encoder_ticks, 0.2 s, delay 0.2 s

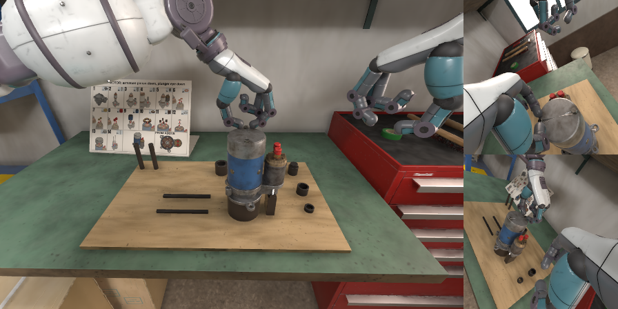R joints 2 109 61 127 106 -67 24, 569 -240 298, 0 0 -100, 85 53 0, 12, tips 24 36 134, 26 81 136, 9 54 93. L joints 137 36 -83 100 111 -67 -13, 702 -22 239, 0 2 -100, -21 98 2, 3, tips 24 -41 133, 28 -73 136, 9 -55 79. Torso joints 322. Base. Camera 257 2 434, 86 2 -52, 2 -100 0
2073,3293,2747,3490,3252,1291,2319,12,24,36,134,26,81,136,9,54,93,3603,2462,1107,3181,3305,1281,1898,3,24,-41,133,28,-73,136,9,-55,79,322,0,0,2048

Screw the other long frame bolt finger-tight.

2071,3293,2746,3491,3251,1292,2319,12,24,35,133,26,81,136,9,54,93,3707,2480,1003,3303,3051,1312,2480,4,24,-40,133,26,-76,136,9,-54,92,323,0,0,2048
